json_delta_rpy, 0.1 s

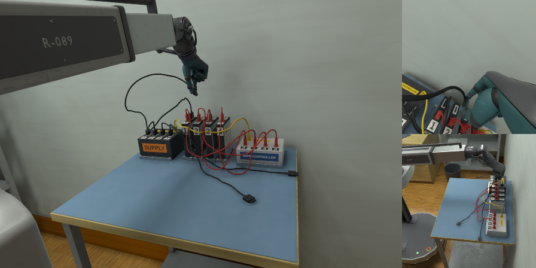R 836 11 269, 4 7 -100, 99 -10 4, 2, tips 13 32 122, 16 65 123, 7 32 69, -8 28 64, -17 31 56. Base. Camera 3 -329 386, 88 35 -31, 34 -94 -9

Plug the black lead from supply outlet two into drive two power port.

{"arm": {"position": {"x": 7.9, "y": -1.5, "z": -12.5}, "rotation": {"roll": 3.4, "pitch": 0.9, "yaw": 1.3}, "grip": 0.00}}
